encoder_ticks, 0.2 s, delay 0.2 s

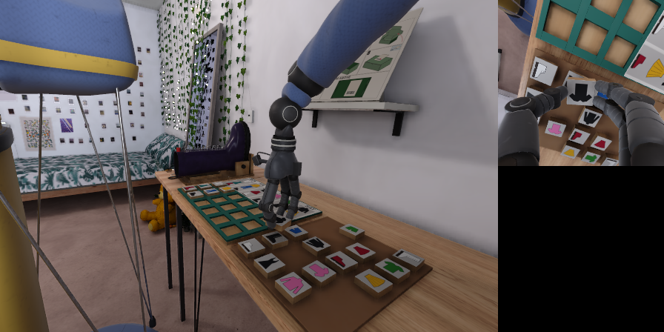R joints 77 66 -119 129 -59 -30 136, 421 -372 818, 0 0 -100, 99 17 0, 44, tips 0 -34 176, 15 33 178, -15 32 178. Torso joints 851. Camera -17 -719 1083, 66 71 -23, 74 -68 4
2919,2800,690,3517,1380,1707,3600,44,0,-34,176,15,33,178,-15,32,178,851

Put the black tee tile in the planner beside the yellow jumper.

2925,2650,702,3506,1334,1711,3555,29,0,-13,170,15,15,173,-15,15,173,851
